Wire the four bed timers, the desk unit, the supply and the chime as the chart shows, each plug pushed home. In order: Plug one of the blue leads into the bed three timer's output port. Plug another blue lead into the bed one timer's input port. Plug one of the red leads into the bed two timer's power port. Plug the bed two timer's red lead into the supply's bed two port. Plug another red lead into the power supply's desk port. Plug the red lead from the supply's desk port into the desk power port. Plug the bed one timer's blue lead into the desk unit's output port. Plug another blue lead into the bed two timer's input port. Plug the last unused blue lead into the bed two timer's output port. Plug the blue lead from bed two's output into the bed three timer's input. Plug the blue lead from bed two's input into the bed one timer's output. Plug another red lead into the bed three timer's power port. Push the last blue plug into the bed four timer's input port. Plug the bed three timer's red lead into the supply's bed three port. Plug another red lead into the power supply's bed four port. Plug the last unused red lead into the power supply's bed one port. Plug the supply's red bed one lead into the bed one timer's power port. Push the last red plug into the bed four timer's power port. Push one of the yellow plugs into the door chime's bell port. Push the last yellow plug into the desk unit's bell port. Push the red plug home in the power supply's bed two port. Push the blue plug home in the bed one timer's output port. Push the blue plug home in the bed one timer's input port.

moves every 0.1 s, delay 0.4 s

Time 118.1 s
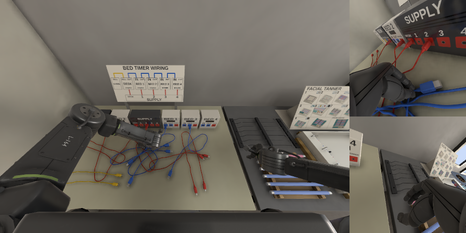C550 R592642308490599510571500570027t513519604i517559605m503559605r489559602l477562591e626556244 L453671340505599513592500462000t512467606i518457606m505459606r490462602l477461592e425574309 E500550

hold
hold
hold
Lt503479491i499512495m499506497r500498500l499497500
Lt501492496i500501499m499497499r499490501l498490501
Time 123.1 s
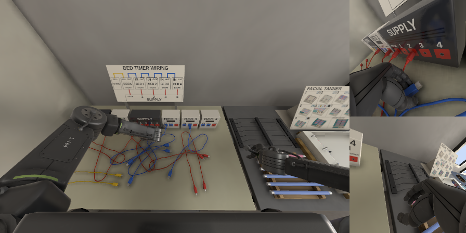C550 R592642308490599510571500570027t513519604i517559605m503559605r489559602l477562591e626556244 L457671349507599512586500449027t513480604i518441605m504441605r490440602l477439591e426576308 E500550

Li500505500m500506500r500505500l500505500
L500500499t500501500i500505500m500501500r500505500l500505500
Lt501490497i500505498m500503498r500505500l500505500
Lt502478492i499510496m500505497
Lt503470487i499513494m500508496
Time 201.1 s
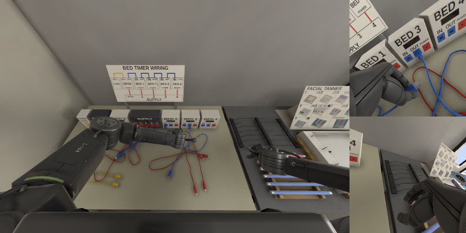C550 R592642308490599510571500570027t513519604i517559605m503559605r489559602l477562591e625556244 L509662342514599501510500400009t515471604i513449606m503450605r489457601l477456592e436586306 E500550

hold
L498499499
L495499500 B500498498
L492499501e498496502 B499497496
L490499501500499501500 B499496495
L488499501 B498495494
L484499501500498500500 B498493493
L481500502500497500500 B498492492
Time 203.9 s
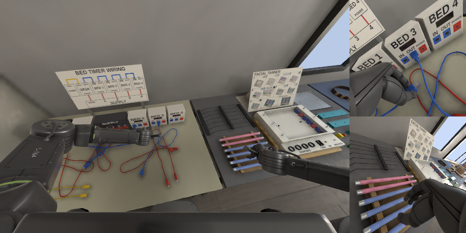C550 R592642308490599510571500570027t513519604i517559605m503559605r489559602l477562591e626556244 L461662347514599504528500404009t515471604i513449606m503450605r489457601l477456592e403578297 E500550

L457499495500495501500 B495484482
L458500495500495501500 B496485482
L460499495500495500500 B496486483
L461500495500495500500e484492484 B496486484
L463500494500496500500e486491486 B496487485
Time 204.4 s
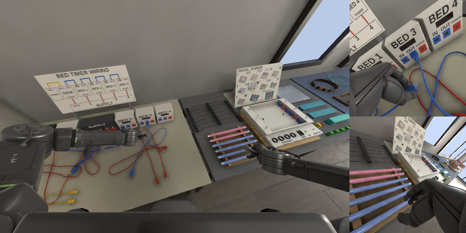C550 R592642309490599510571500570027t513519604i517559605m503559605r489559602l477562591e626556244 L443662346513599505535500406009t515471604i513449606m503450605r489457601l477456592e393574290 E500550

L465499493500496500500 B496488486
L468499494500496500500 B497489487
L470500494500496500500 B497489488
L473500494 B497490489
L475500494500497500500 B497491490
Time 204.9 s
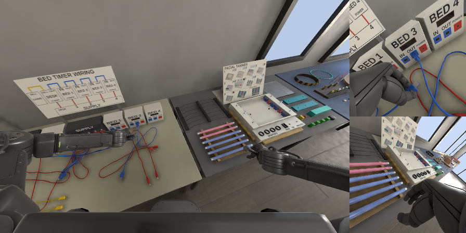C550 R592642309490599510571500570027t513519604i517559605m503559605r489559602l477562591e626556245 L427662344513599505541500409009t515471604i513449606m503450605r489458601l477456592e386572283 E500550

L479499494 B498493491
L481499495500498500500 B499494492
L484500496500498500500 B499495494
L487500497 B499496496
L490500497 B499497497
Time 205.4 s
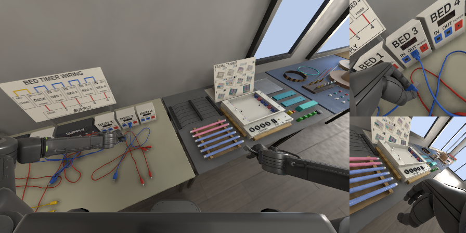C550 R592642309490599510571500570027t513519604i517559605m503559605r489559602l477562591e626556245 L416662342513599506545499411009t515471604i513449606m503450605r489458601l477456592e381570278 E500550

L494499498
hold
L498499499
hold
hold
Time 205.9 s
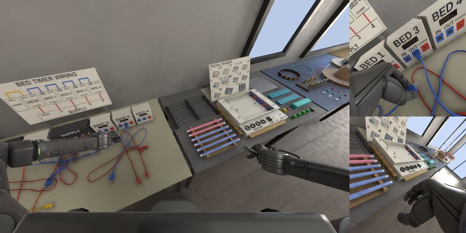C550 R592642309491599510571500570027t513519604i517559605m503559605r489559602l477562591e626556245 L410662341512599506547499412009t515471604i513449606m503450605r489458601l477456592e379569275 E500550

hold
L505499502500499500500
L511499505500497500500
L520498509500494500500
L526497513500490500500
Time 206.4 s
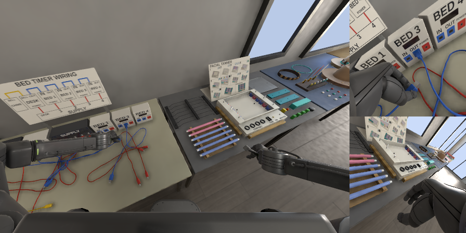C550 R593642309491599510571500570027t513519604i517559605m503559605r489559602l477562591e626556245 L409662341512599506547499412009t516471604i513449606m503450605r489458601l477456592e379568274 E500550

L529497515500485500500
L529496517500480500500
L525497516500472500500e528513530
L519497515500465500500e530512530
L509498512500458500500
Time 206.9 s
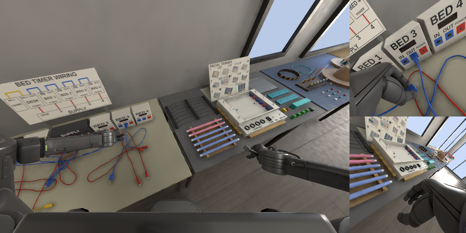C550 R593642309491599510571500570027t513519604i517559605m503559605r489559602l477562591e626556245 L414662344512599507552499415009t515471604i513449606m503450605r489458601l477456592e382570278 E500550

L499499509500453501500
L489502505500450501500e530508524
L481504502500449501500e530500526
L476506501500450501500e530494527
L474506501500453501500e529493525
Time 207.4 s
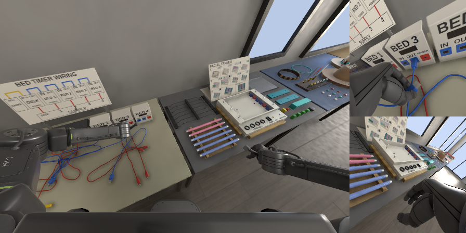C550 R592642309491599510571500570027t513519604i517559605m503559605r489559602l477562591e626556245 L422661351509599511583499445009t515471604i513449606m503450605r489458601l477456592e391575288 E500550

L477502501500460501500e524493519
L481496500500468501500e518491515
L488494500500480500500e511492510
L494495499500489500500
hold
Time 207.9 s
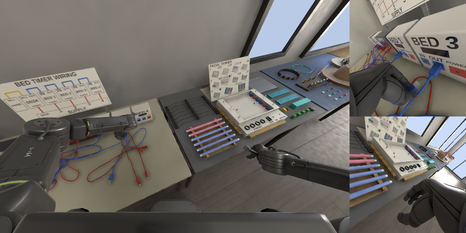C550 R592642308491599510571500570027t513519604i517559605m503559605r489559602l477562591e626556244 L414664352500599513600499507009t515471604i513449606m503450605r489458601l477456592e402576297 E500550

hold
hold
hold
L498500503500503501500
L497500506500505503500e508499505
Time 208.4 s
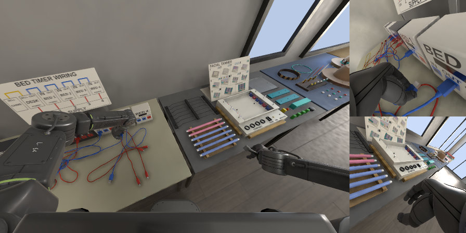C550 R592642308491599510571500570027t513519604i517559605m503559605r489559602l477562591e626556244 L411662352496599513595500530009t515471604i513449606m503450605r489458601l477456592e407573301 E500550

L495500510499508504500e511498507
L495500513499509505500t500470486i503522492m501509497e514498508
L494500514499510505500
L495500513500510505500
L495501510500508504500t501468485m500511495l500501500
L497502507500506503500
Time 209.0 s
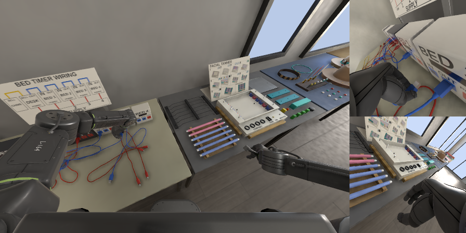C550 R592642308491599510571500570027t513519604i517559605m503559605r489559602l477562591e626556244 L410663354494599512597503525009t515471604i513449606m503450605r489458601l477456592e408573302 E500550

hold
hold
hold
hold
hold
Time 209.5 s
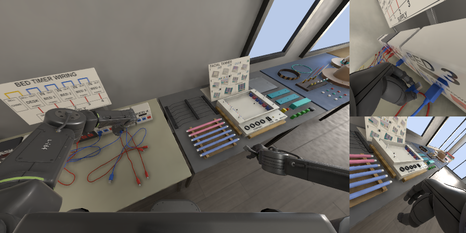C550 R592642308491599510571500570027t513519604i517559605m503559605r489559602l477562591e626556244 L408663359490599513599508514010t514473605i523451607m503449607r489456601l477457592e412573304 E500550

L499499499
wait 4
L497499501493492497500
L494499504488485495500
L493499506486484494500
L494499507489488495500
L496499506494493497500
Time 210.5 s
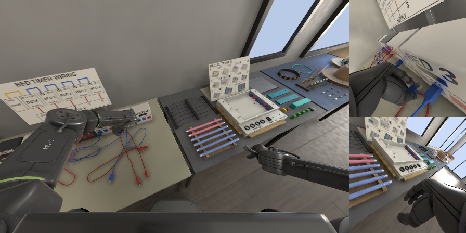C550 R592642308491599510571500570027t513519604i517559605m503559605r489559602l477562591e626556244 L408663359490599512599509513010t514473605i522451607m503449607r489456601l477457592e412574304 E500550

L497499505
L497499504
L497499504
L497499503
hold
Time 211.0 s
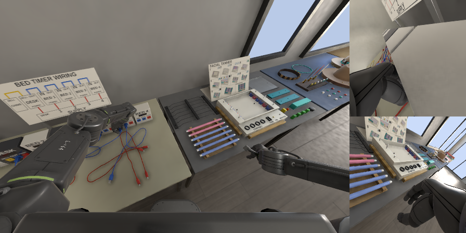C550 R592642308491599510571500570027t513519604i517559605m503559605r489559602l477562591e626556244 L406663362495600496596506528010t514473605i522451607m503449607r489456601l477457592e423579306 E500550

hold
hold
hold
hold
hold
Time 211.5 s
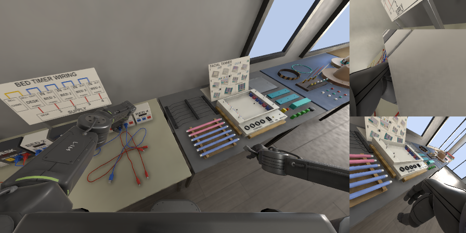C550 R592642308490599510571500570027t513519604i517559605m503559605r489559602l477562591e626556244 L405663363495600496596506529010t513473605i522451607m503449606r489456601l477457592e428582306 E500550

L499499499502500500500t504463480i494521490m501512494
L499499500504500501500t505459476i494524488m501513493r501504499
L498499502507500502500t506459475m501514493
L497499502508500503500i497526487
L496499504507500502500r501504498
L495498506506499502500
L495498507
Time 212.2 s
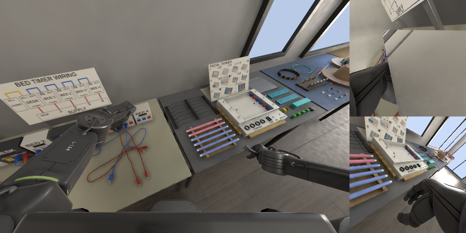C550 R592642308490599510571500570027t513519604i517559605m503559605r489559602l477562591e626556244 L405663364494600498596506529010t513472605i519451607m503449606r489456602l477457592e427582306 E500550

L495498507
L495499507501500500500
hold
hold
hold
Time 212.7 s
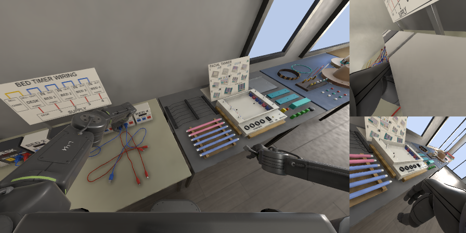C550 R592642309490599510571500570027t513519604i517559605m503559605r489559602l477562591e625556245 L404663366492599506595506529010t511473605i518451607m502450606r490456602l477457592e425581307 E500550

hold
hold
L497500502502500500500t504476491i499513495m501507497r501502499
L499499499503500499500t501500500i500501500m500501500r500501500
L499499498t500501500i500499500m500499500r500499500l500499500
L500500497503500498500t500501500i500498500m500498500r500498500l500498500
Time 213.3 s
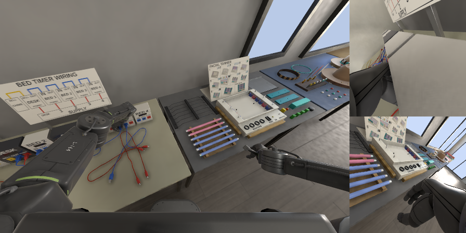C550 R592642309490599510571500570027t513519604i517559605m503559605r489559602l477562591e625556246 L404663367492600506595506530010t509473605i518451607m502450606r489455602l477457592e427583307 E500550

L505500491503497498500t500501499i500498499m500498499r500496500l500497500
L509501483503495498500t500502499i500498499m500497499r500496500l500496500
L511503477503495498500t502504500i500493499m500494500r500491500l500490500e480489497
L511504476503496498500t503502500i499495499m501495500r500491501
L507504481t503500500m501498499
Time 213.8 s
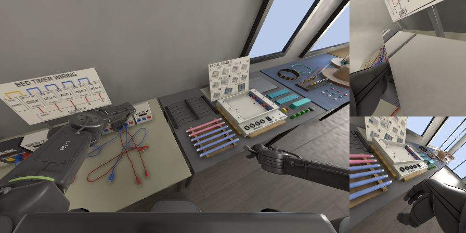C550 R592642309490599510571500570027t513519604i517559605m503559605r489559602l477562591e626556245 L404663366493599508595505530014t509476605i518449607m502448606r489455601l477456592e423580306 E500550

L504504488502499498500t502498500i499501499m501502499l500495500
Li500502500r500497500
Lm500502500
Li500502500r500499500
Li500501500r500500501
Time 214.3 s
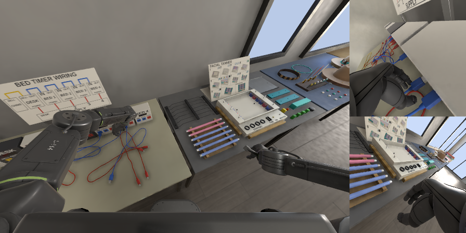C550 R592642308490599510571500570027t513519604i517559605m503559605r489559602l477562591e626556244 L408665359494599512594501535023t511478605i518443605m503442606r489445602l477446592e415576304 E500550

hold
Lr500501501
Lt500497500i500503500m500502500r500502500l500504500
Lt500494500i500505500m500505500r500506500l500506500
Li500505500r500506500l500506500
Lt500495500i500505500m500505500r500506500l500506500
Lt500495500i500505500m500505500r500507499l500506500
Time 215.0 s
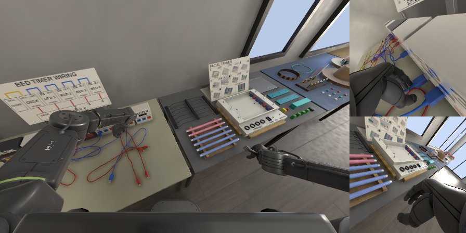C550 R592642308490599510571500570027t513519604i517559605m503559605r489559602l477562591e626556244 L408665358496599513594500535019t512476605i517445605m503445605r490444603l477443592e414576304 E500550

Lt500495500i500506500m500505500r500507499l501506500
Lt500495500i500506500m500505500r500507499l501506500
Lt500494500i500503500m500505500r500506499l501506500
Lt500493500i500501499m500506500r500506499l500505499
Lt500492499m500507499r500506499
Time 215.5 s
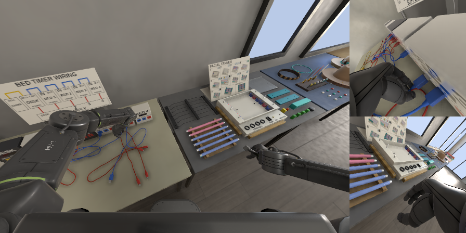C550 R592642308491599510571500570027t513519604i517559605m503559605r489559602l477562591e626556245 L408665357496599513594500535004t512469605i517452606m503452605r490451603l476452592e414576304 E500550

Lt501496499m500506499r500505500
Lt502488496i500510498m501506497
Lt502482494i499512497m501507496
Lt502484495m501506497
Lt502483495i499511496m501507497
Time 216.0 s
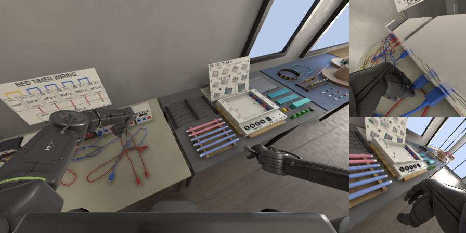C550 R592642308491599510571500570027t513519604i517559605m503559605r489559602l477562591e626556245 L408665358496599513594500535000t512466606i518452606m502455607r489459602l477460591e414576304 E500550

Lt503481494i499511496
Lt503479492i499512495m501509496
Lt503477491i499513495
Lt503475490i499514494m501510495
L500498500
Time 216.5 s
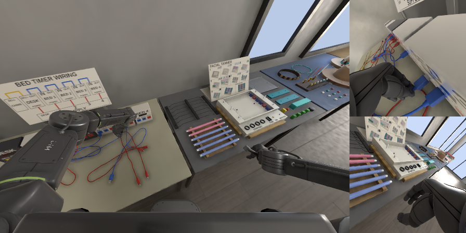C550 R592642309491599510571500570027t513519604i517559605m503559605r489559602l477562591e626556245 L408665358496599513594500535000t512465606i518456606m503456607r489462602l477460591e414576304 E500550

L499497501t504475490i496515494m501510495
L498496503
L497497505
L497497508
L496498510m502509496
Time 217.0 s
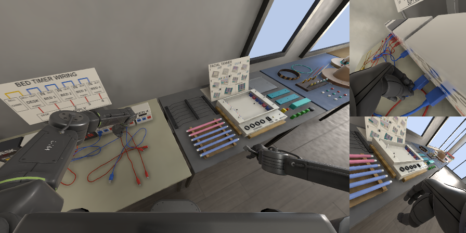C550 R592642309491599510571500570027t513519604i517559605m503559605r489559602l477562591e626556245 L408665357496599513594500535000t510464605i521456606m503457607r489462602l477460591e414576304 E500550

L495499511
L495499511
hold
hold
hold
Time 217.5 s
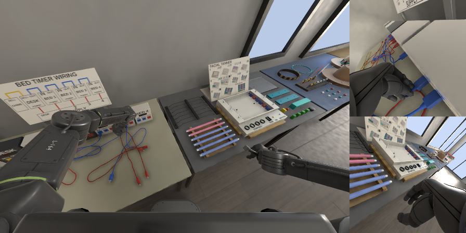C550 R592642309490599510571500570027t513519604i517559605m503559605r489559602l477562591e626556245 L407665360496599512594500535000t510464605i520456606m503458607r489462602l477460591e415576305 E500550

hold
hold
L500500501
L502500495t505485495i498508497m500502497r500495501l499495501
L503500494t503503499i498496499m499491499r499489501l498488502
Lt503514500i499487499m500487499r499484500l500480501
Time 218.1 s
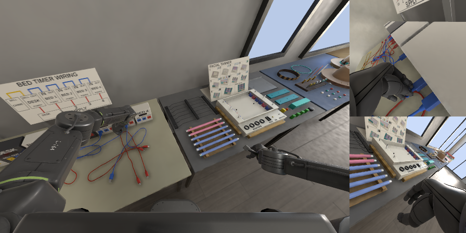C550 R592642309490599510571499570027t513519604i517559605m503559605r489559602l477562591e625556246 L407664361496599512594500535000t509464605i519456606m504458607r489462602l477460591e416577306 E500550

Lt503519499i499488498m500485499r500484500
L500497497t502518498i500486498m500488499r501488499l501491499
L499494497t500509500i499494500m500494500r501490499l501496499
L499490497t500502500m500499500r501493499
L499486498500501500500i500501501r501496500
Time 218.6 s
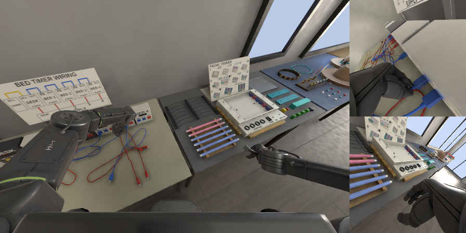C550 R593642309491599510571500570027t513519604i517559605m503559605r489559602l477562591e626556245 L408665359496599513594500535003t511466605i518451606m503451606r489453603l475449593e414576304 E500550

L498482498501503499500r500501501
L493477497501511496500i500501500e474477494
L488473495502520493500e461469486
L482477491502532489500e449468474
L478485488501541485500e445473464
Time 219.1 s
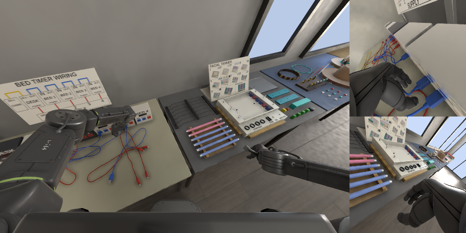C550 R592642308490599510571500570027t513519604i517559605m503559605r489559602l477562591e626556245 L408662358496599513594500535028t513481604i517440605m503441605r490438601l477439592e412574304 E500550

L476493486499548483500e447479457
L475497485498551483500e454485457
L476499485496552484500e461492456
L477499484495552486500e469498461
L477499483494552488500e477500468
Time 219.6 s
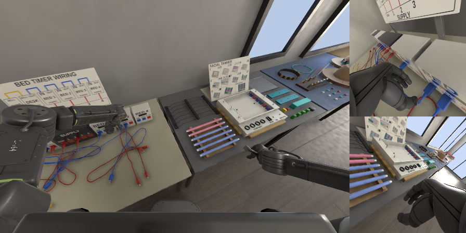C550 R592642308490599510571500570027t513519604i517559605m503559605r489559602l477562591e626556244 L404654357509599514599490506027t513481604i517441605m503441605r490440602l477439592e397563297 E500550

L477499482494552490500e484500476
L479499481494552492500
L481499479494553495500
L483499477495553497500
L484499475496553498500
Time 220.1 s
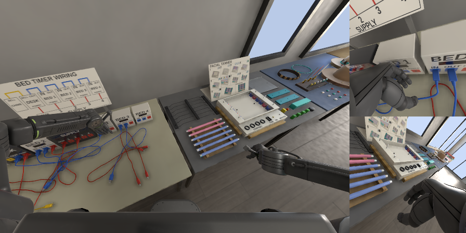C550 R593642309491599510571500570027t513519604i517559605m503559605r489559602l477562591e626556245 L396653350533594491577468444027t513481604i517441605m503441605r490440602l477439592e382560282 E500550

L485499472498553499500
L486499470500553499500
L487499468502553499500
L488500465504553499500
L488499463505553498500e491497481
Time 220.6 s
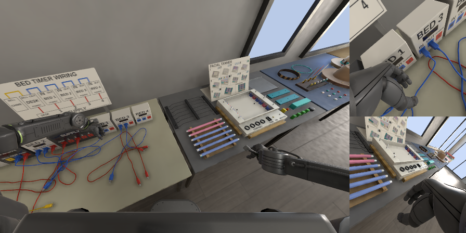C550 R593642309491599510571500570027t513519604i517559605m503559605r489559602l477562591e626556245 L388653341523590462521457412027t513481604i517441605m503441605r490440602l477439592e378561275 E500550

L488499461507553496500
L489499460507553494500
L489499458508553491500
L489499456507553489500
L489499455506553486500
